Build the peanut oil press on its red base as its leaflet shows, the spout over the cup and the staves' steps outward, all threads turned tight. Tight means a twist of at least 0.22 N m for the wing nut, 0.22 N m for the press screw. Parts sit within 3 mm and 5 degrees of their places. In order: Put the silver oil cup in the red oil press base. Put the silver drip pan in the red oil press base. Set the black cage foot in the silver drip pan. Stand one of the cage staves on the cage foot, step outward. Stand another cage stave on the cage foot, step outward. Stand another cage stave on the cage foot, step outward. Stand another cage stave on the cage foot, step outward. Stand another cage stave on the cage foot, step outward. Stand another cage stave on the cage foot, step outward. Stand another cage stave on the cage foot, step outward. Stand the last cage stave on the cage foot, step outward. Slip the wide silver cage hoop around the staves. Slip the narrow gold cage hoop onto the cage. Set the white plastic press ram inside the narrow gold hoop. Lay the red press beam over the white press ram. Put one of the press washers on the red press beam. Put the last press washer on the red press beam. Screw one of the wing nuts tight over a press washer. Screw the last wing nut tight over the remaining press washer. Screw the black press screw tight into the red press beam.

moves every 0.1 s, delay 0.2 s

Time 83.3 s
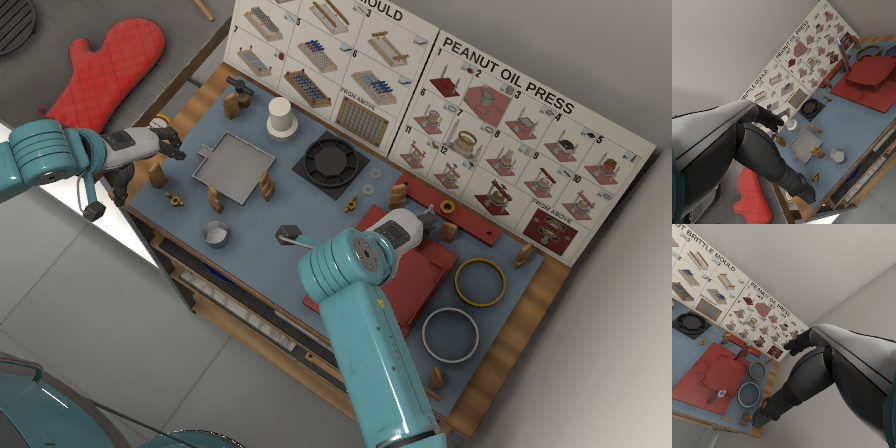C568 R515739333500600500571500570096t515488623i521606624m504606625e514687244 L425765377500600500429500430096t515512623i521394624m504394625e340734337

hold
L500494500
L500485500
L500473500
L500462500
L500461500
L500468500
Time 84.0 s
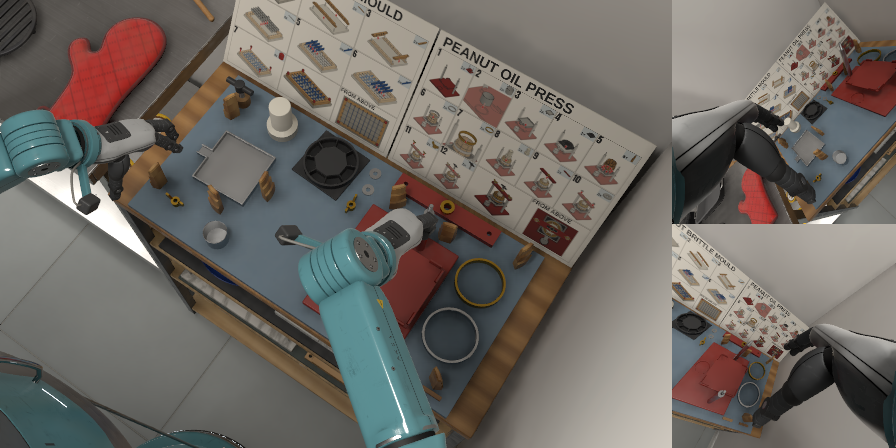C568 R515739333500600500571500570096t515488623i521606624m504606625e514687244 L425755377500600500429500430096t515512623i521394624m504394625e342732341

L500478500
L500487500
L500494500
hold
hold
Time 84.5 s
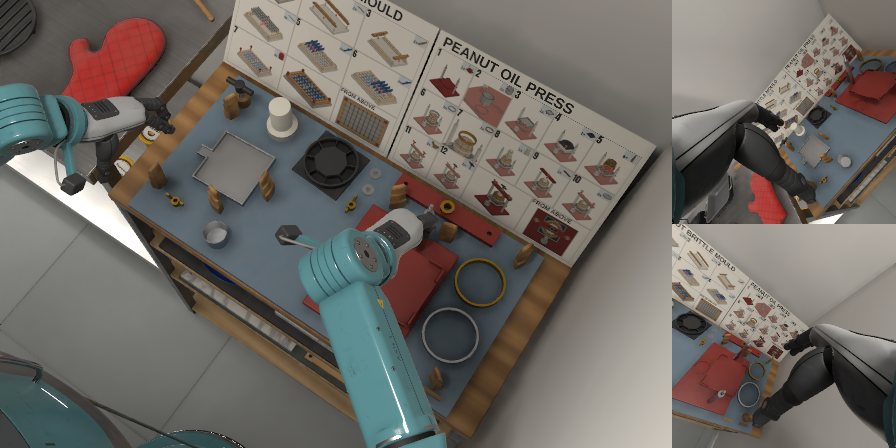C568 R515739333500600500571500570096t515488623i521606624m504606625e514687244 L425744377500600500429500430096t515512623i521394624m504394625e345730345

hold
B502503502
B506510509
B513520517
B519530525
L499502506 B524539532
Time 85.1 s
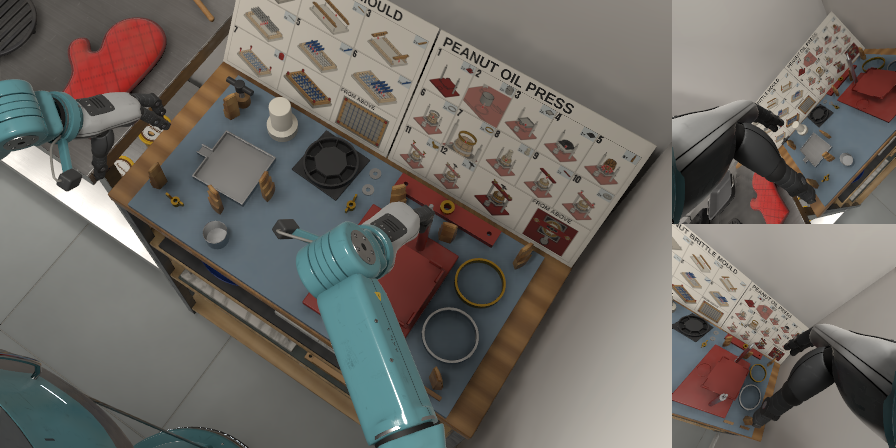C568 R512738340500600500569500572096t515488623i521606624m504606625e514687252 L421744381500600500431500428096t515512623i521394624m504394625e341730349

B527547538
B530551542
B532554544
B533555545
B532554544
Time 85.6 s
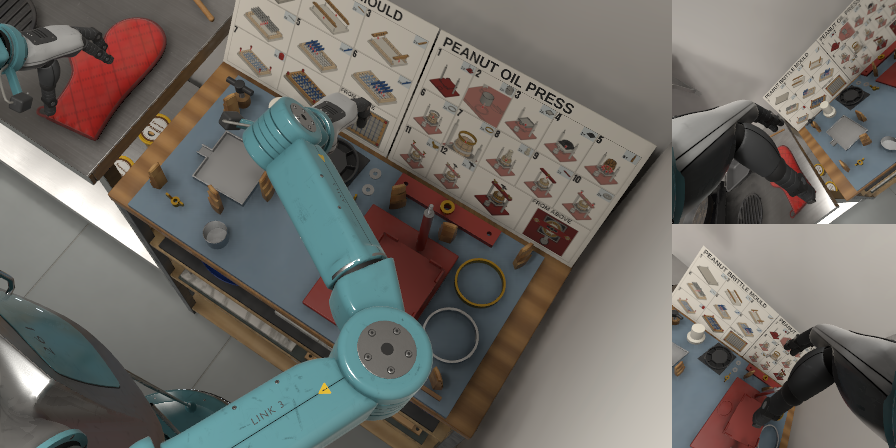C568 R486739390500600500557500582096t515488623i521606624m504606625e504687297 L390744416500600500443500418096t515512623i521394624m504394625e320730368

B530551542
B527546538
B523539532
B518530525
B513521518
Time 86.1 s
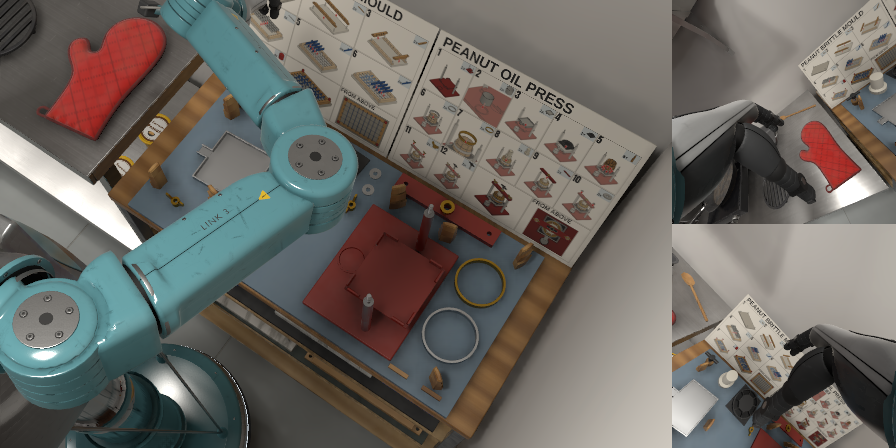C568 R459739428500600500545500589096t515488623i521606624m504606625e488687343 L360744440500600500455500411096t515512623i521394624m504394625e295730384

B507511510
hold
hold
hold
hold
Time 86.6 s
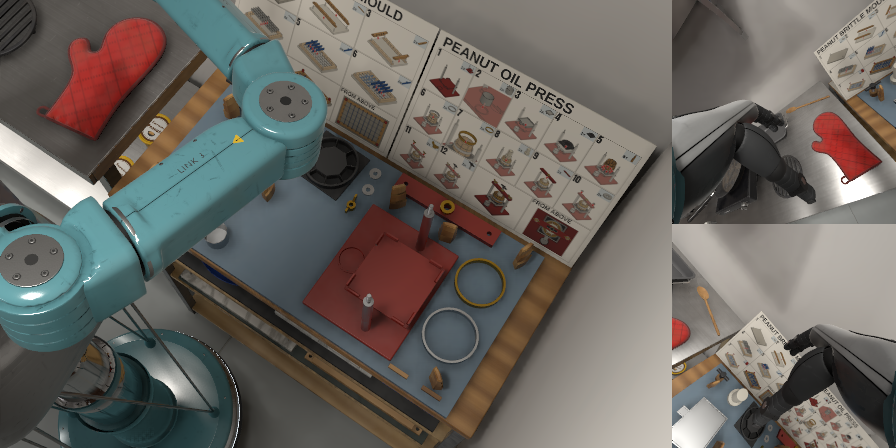C568 R452739436500600500542500591096t515488623i521606624m504606625e483687352 L353744445500600500458500409096t515512623i521394624m504394625e289730387

hold
hold
R500502499e499506500 L500502499
R501506499e499514499 L501505499e500506500
R500511500e498521499 L500510500e500510501
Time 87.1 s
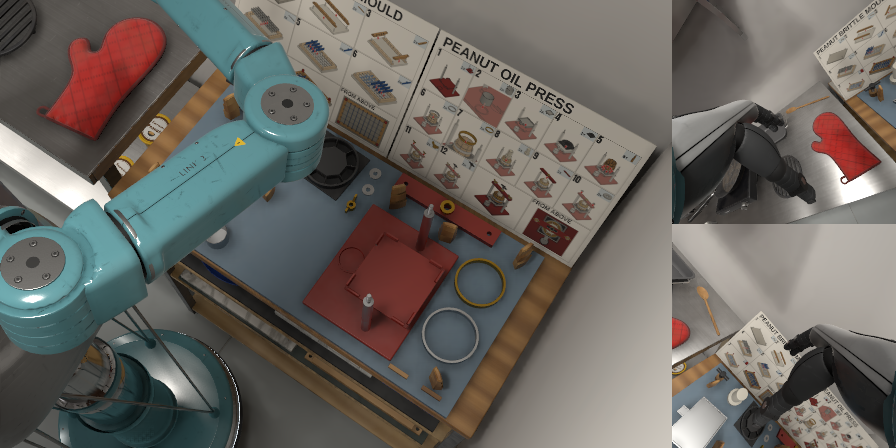C568 R452739436500600500542500591096t515488623i521606624m504606625e483688352 L353745445500600500458500409096t515512623i521394624m504394625e289730387

R500514501e498525499 L500515501e500514501
R500518501e498528499 L500519501e499518501
R500522500e498531499 L500522500e499521500
R500525499e497534498 L500524499e499523499
R500527499e497534498 L500526499e499523498
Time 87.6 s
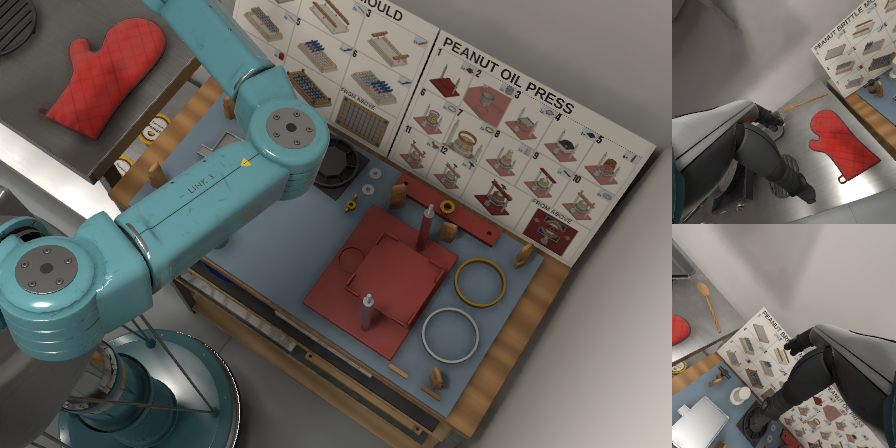C568 R452748436500600500542500591096t515488623i521606624m504606625e482701352 L353753445500600500458500409096t515512623i521394624m504394625e289738387

R499526500e497531499 L500526500e499522498
R500522501e498527500 L500523501e500521499
R500521500e498526500 L500521500e500520500
R500520500e499525500 L500519500e500520501
R500521500e499526500 L500520500e500521501
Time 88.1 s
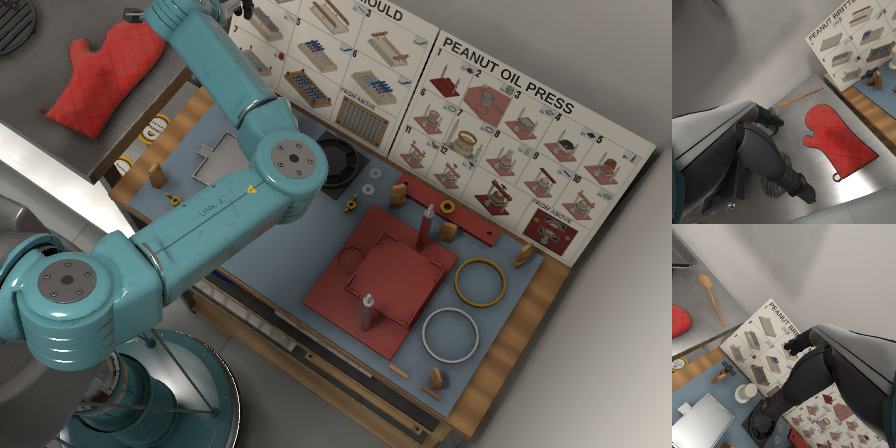C568 R452761436500600500542500591096t515488623i521606624m504606625e481717351 L353766445500600500458500409096t515512623i521394624m504394625e289750387

R500522500e499527500 L500522500e500521501
R500521500e499527500 L500522500e499521501
R500521500e499526500 L500521500e500521501
R500521500e499526500 L500520500e500521501
R500521500e499525501 L500520500e500521501
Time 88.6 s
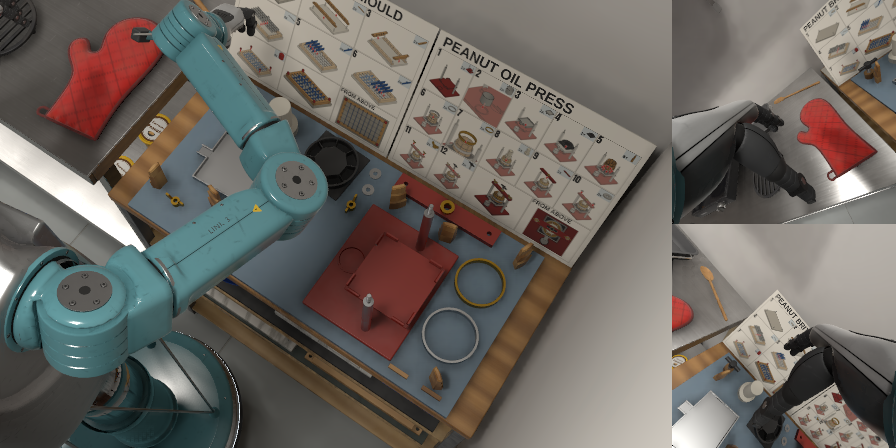C568 R452772436500600500542500591096t515488623i521606624m504606625e481731351 L353777445500600500458500409096t515512623i521394624m504394625e288761387

R500522500e499526500 L500522500e500521500
R500521500e499526500 L500522500e500521500
R500520500e499525501 L500520500e500521501
R500521500e499526501 L500520500e500521502
R500521500e499526501 L500520500e500521502
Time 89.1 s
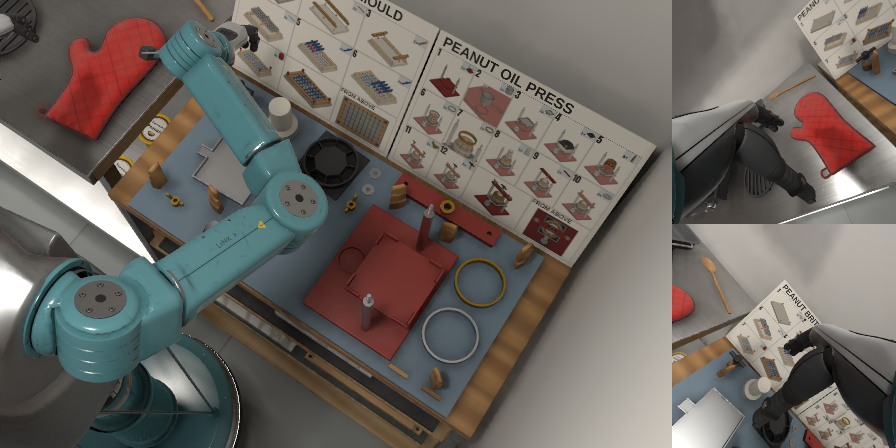C568 R452783436500600500542500591096t515488623i521606624m504606625e480745351 L353789445500600500458500409096t515512623i521394624m504394625e288772387

R500521500e499526501 L500521500e500521501
R500521500e499526501 L500522500e500521501
R500521500e499526501 L500522500e499521501
R500521500e499526502 L500521500e500521502
R500522500e499527502 L500521500e500521502
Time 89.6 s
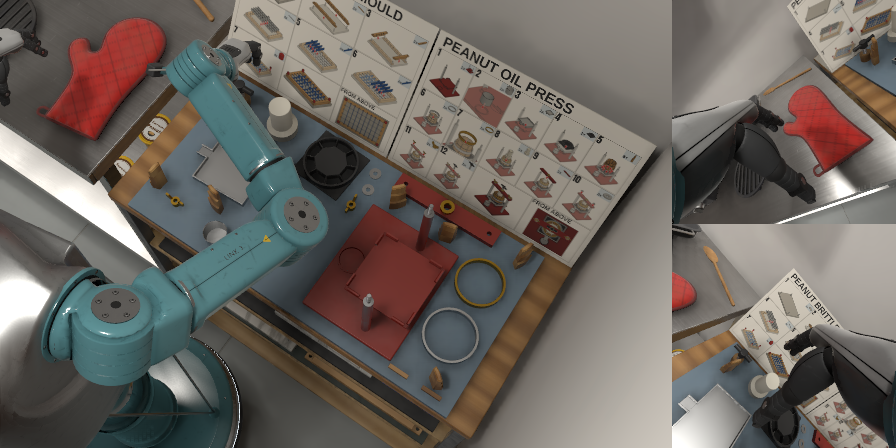C568 R452794436500600500542500591096t515488623i521606624m504606625e480759351 L353800445500600500458500409096t515512623i521394624m504394625e288784388

R500522500e499527502 L500521500e500522502
R500521500e499528502 L500521500e500522502
R500521500e498529502 L500522500e500522502
R500521500e498529502 L500522500e499522502
R500520500e498529502 L500520500e499521503
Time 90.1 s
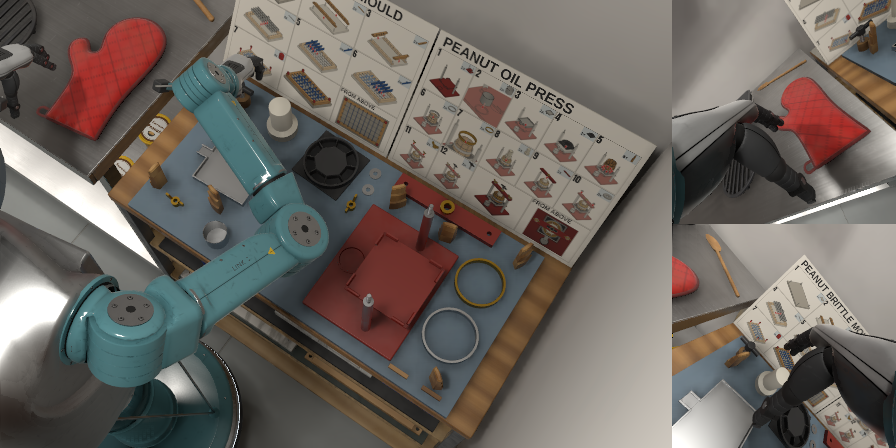C568 R452806436500600500542500591096t515488623i521606624m504606625e479774352 L353811445500600500458500409096t515512623i521394624m504394625e287795388

R500516500e498527503 L500516500e500520505
R500512500e498522503 L500511500e500516504
R500507500e497515501 L499507500e500509502
Re496509500
hold
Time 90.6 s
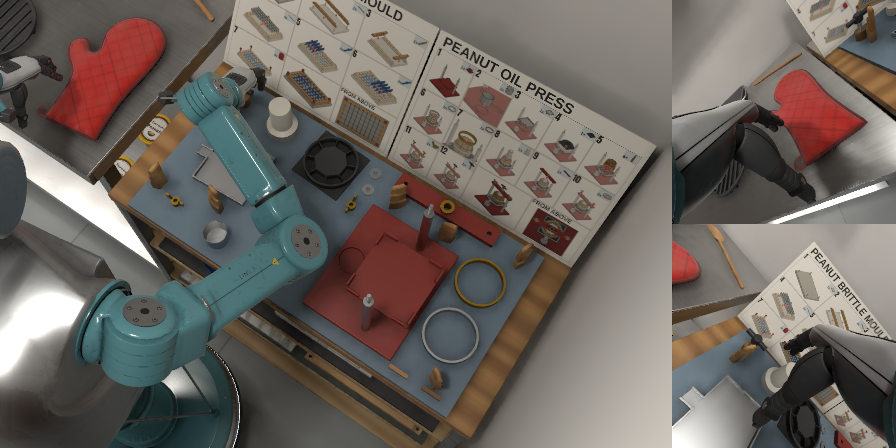C568 R452813436500600500542500591096t515488623i521606624m504606625e478787353 L353819445500600500458500409096t515512623i521394624m504394625e287804390

hold
hold
R495503494500494500500t500505501i500495501m500495500
R489504486500486500500t500510501i500490501m500489500
R484505478500478500500t500511501i500488501m500488500
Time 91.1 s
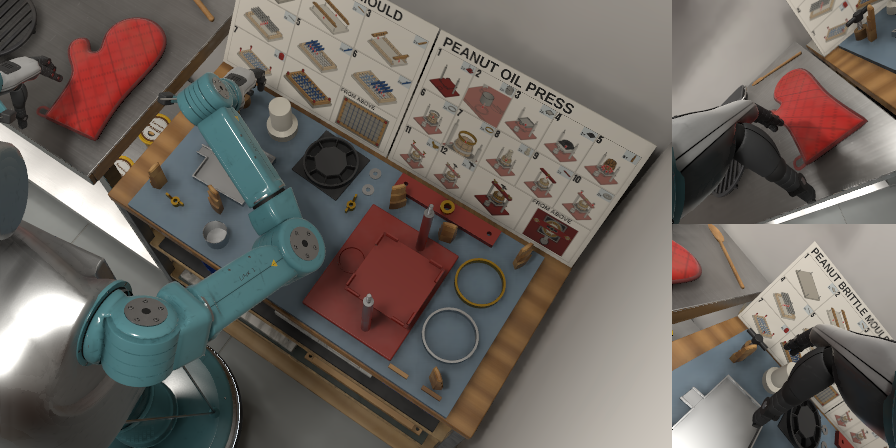C568 R451813435500600500539500592096t515489623i521604625m504605625e478788352 L353819445500600500458500409096t515512623i521394624m504394625e287804390

R480506473500473500500t500512500i500488500m500488500
R478507471500470500500t500509500i500493500m500493500
R478508470500470500500t500505500i500498500m500498500
R481507469500470501500t500502500i500499500m500498500
R485507468500469501500t500501500i500500499m500499500
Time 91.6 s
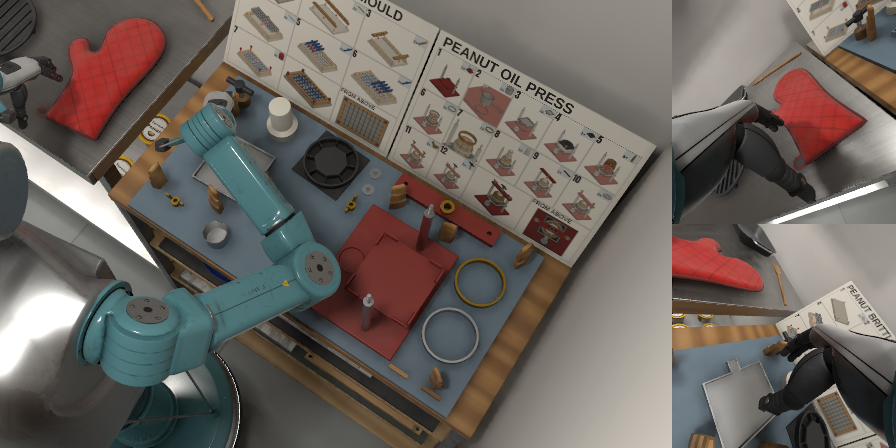C568 R441817421501600501492499600070t515505624i521589626m504590625e485790341 L353819445500600500458500409096t515512623i521394624m504394625e287804390

R490507467500469501500t500505500i500497500m500498500
R493507466500469501500t500502500i500498500m500498500
R498507465500469501500t500502500i500497500m500499500
R502507464500469501500t500505500i500495500m500497500
R505507463500470501500t500501500i500499500m500499500
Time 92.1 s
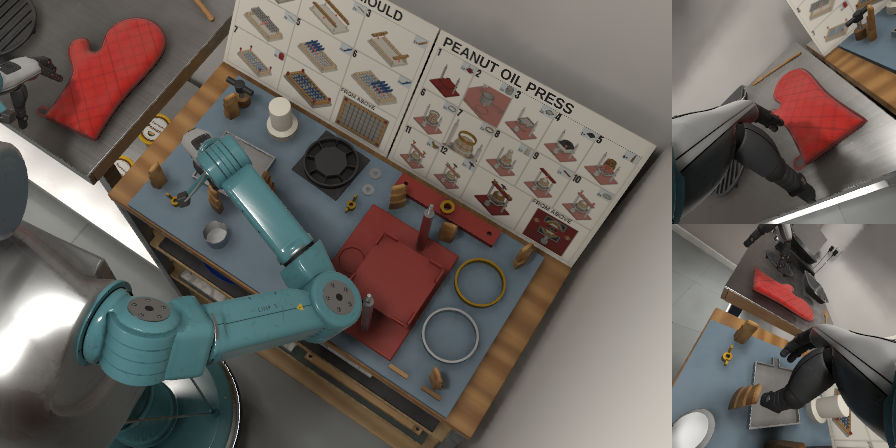C568 R436820403499600502440498580064t515508624i521587625m504588625e494787328 L353819445500600500458500409096t515512623i521394624m504394625e287804390

R507507464499470501500t500499500m500498500
R507508468499473500500
R506509473499478500500
R504515482499485501500m500499500
R502519490500491501500
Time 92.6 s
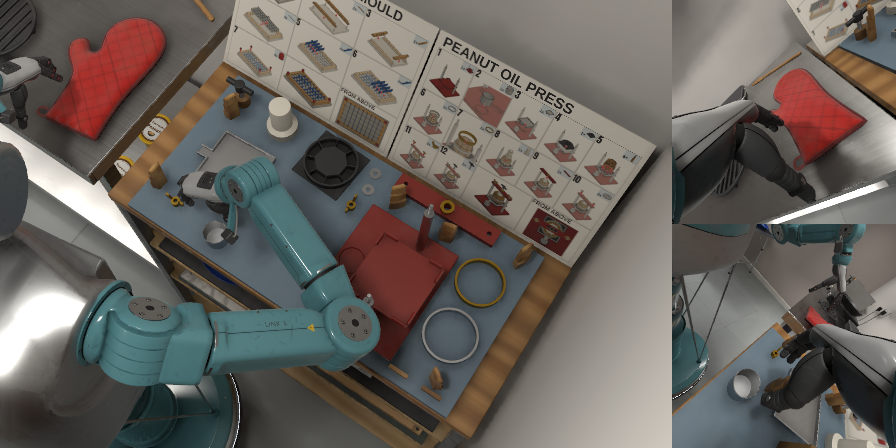C568 R439824386498600501409498541062t515508624i521585625m504586625e499782317 L353819445500600500458500409096t515512623i521394624m504394625e287804390

R501516496
R501509499
hold
R500501500
hold
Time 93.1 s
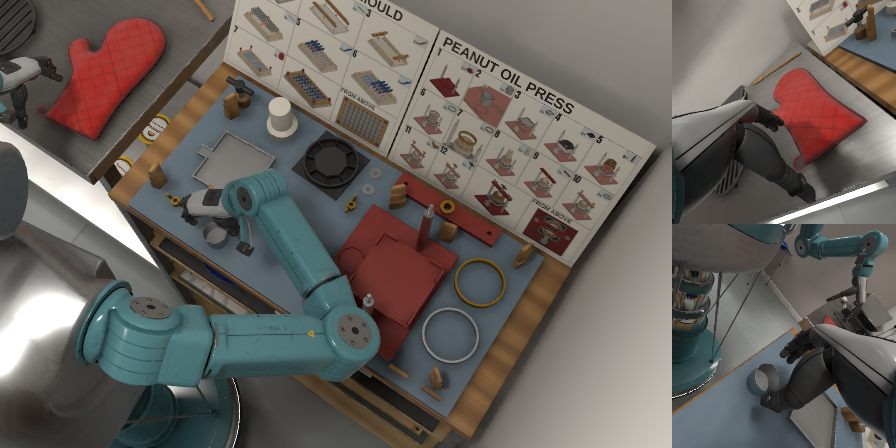C568 R440830383497600501406497534062t515508624i521585625m504586625e499784315 L353819445500600500458500409096t515512623i521394624m504394625e287804390

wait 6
R500506498
R499512497499500499500
R499516497
R499515499
R499511500
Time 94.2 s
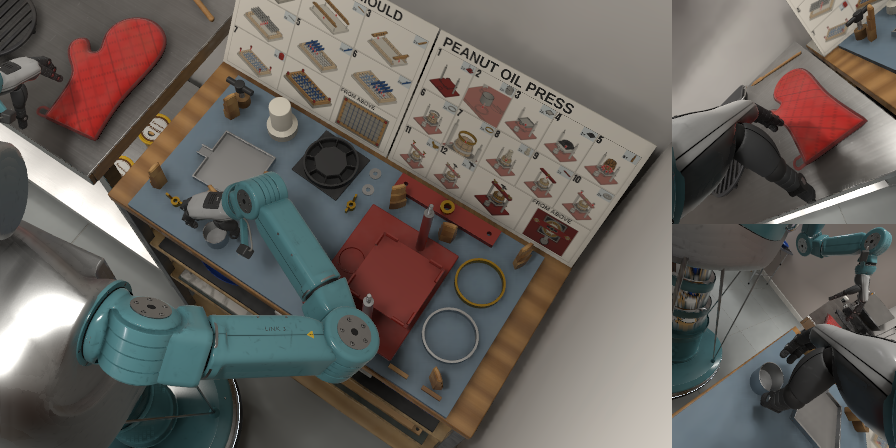C568 R439833382498600500406498534062t515508624i521585625m504586625e498785315 L353819445500600500458500409096t515512623i521394624m504394625e287804390

R500507500
hold
hold
hold
Rt500505500i500495500m500495500
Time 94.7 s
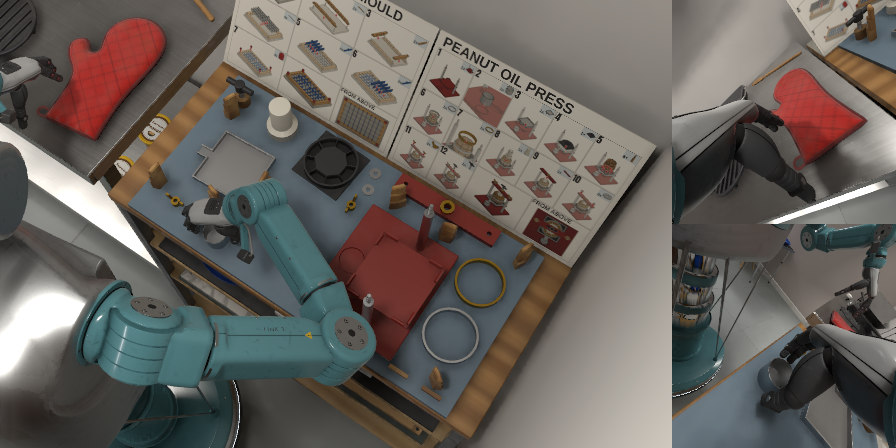C568 R439838382498600500406498534062t515508624i521585625m504586625e497786314 L353819445500600500458500409096t515512623i521394624m504394625e287804390

hold
Rt500505500i500495500m500495500
Rt500504500i500495500m500495500
Rt500504500i500495500m500495500
Rt500504500i500495500m500495500
Rt500504500i500495500m500495500
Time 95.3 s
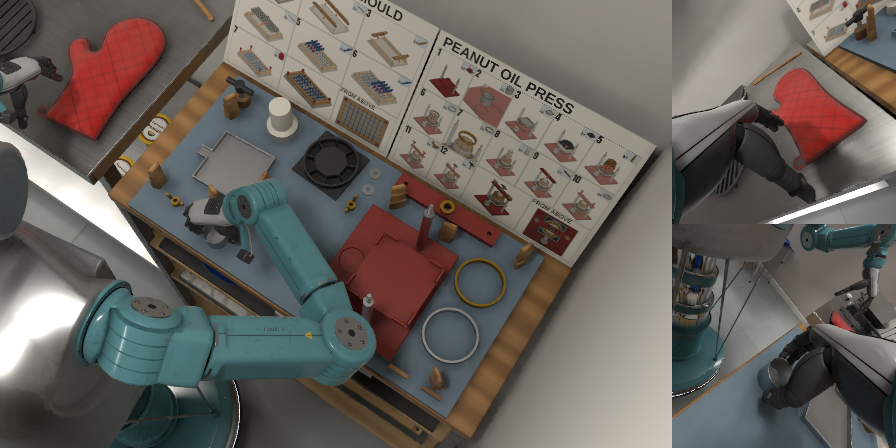C568 R439838382498600500406498534048t515515624i521577625m504578625e497786314 L353819445500600500458500409096t515512623i521394624m504394625e287804390

Rt500504500i500495500m500495500
Rt500499500i500501500m500495500
Rt500503500i500499500m500499500
Rt500507499i500496499m500499499
Rt500512498i500493499m500498499
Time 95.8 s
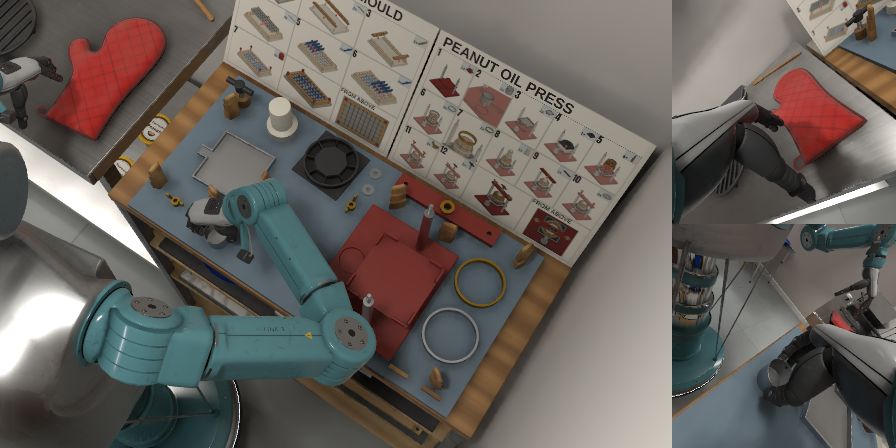C568 R439838382498600500406498534042t515516625i521574625m504573626e497786314 L353819445500600500458500409096t515512623i521394624m504394625e287804390

R500498500
R500494500t501511498i500493499m500495499
R501489500
R503484500500502500500
R509485498500507500500
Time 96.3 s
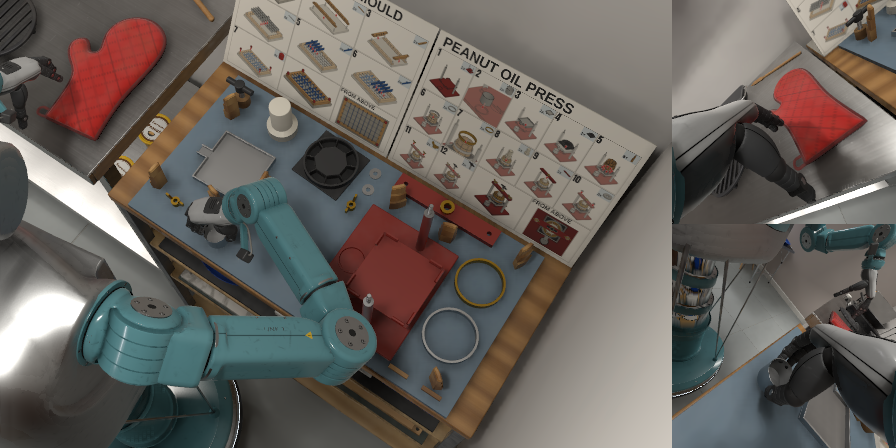C568 R439835382498600500406498534040t515518624i521573625m504573625e498785314 L353819445500600500458500409096t515512623i521394624m504394625e287804390

R518491496500513500500
R528496495500520501500
R537498494500526501500
R541499492500529500500
R542499492500530500500
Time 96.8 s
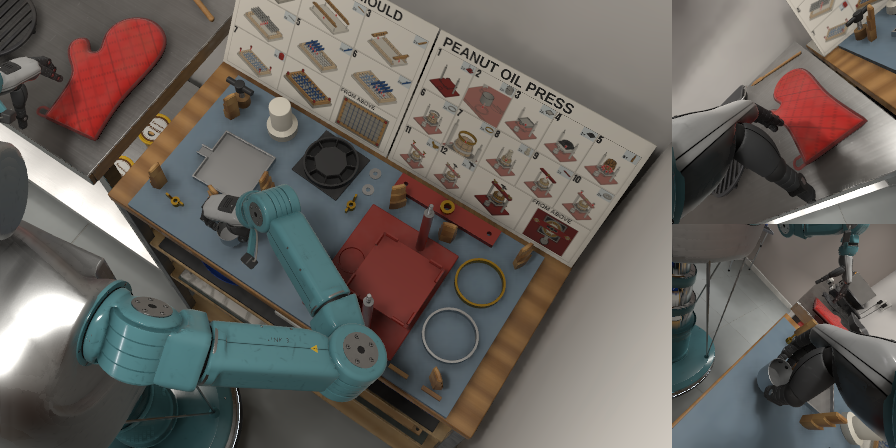C568 R451831380498600501419498559040t515518624i522573625m504573625e502778303 L353819445500600500458500409096t515512623i521394624m504394625e287804390

R543499492500530500500
R543499493500530500500
R543499493500530500500
R542499492500531500500
R542498492500531500500
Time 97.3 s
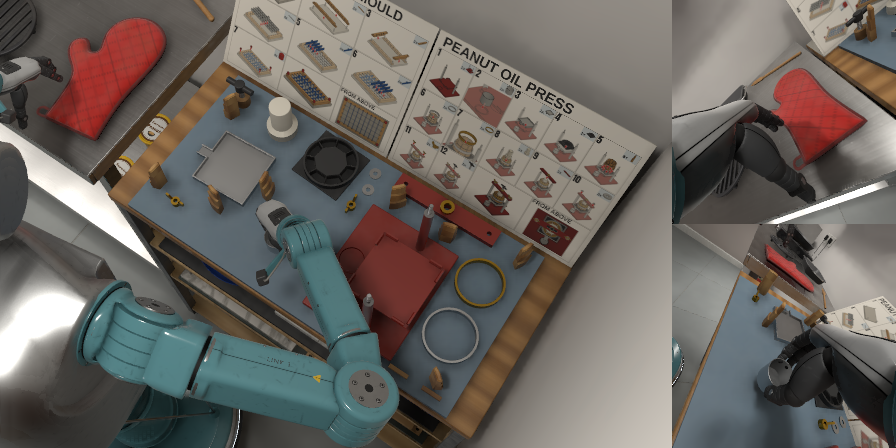C568 R476830376498600502468498595040t515518624i522573625m504573625e504762288 L353819445500600500458500409096t515512623i521394624m504394625e287804390

R542498492500530500500
R542499493500530499500
R540499493500529499500
R533500494500524500500
R523502496500517500500
